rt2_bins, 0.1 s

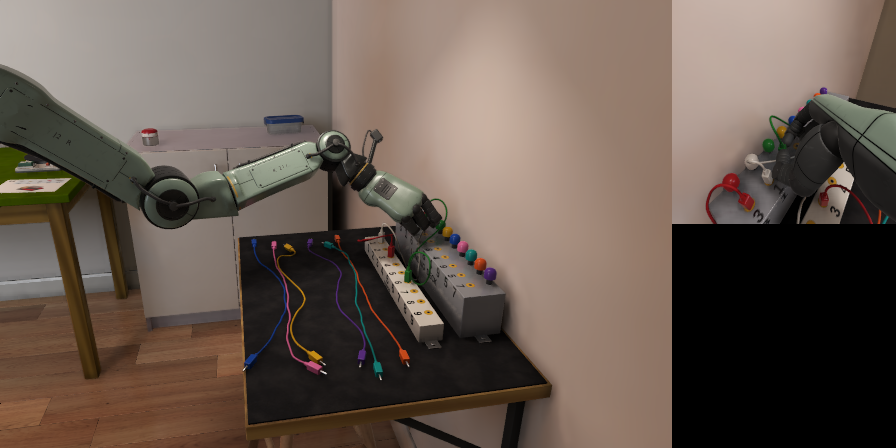R 897 78 109, 63 20 -75, 32 -95 1, 0, tips 23 42 128, 25 68 131, 8 55 75, -14 52 67. Base. Camera 443 -872 529, 24 90 -38, 97 -25 0

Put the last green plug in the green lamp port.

0 128 128 126 128 128 128 255 128 128 128 128 128 128 128 128 128 128 128 128 128 128 128
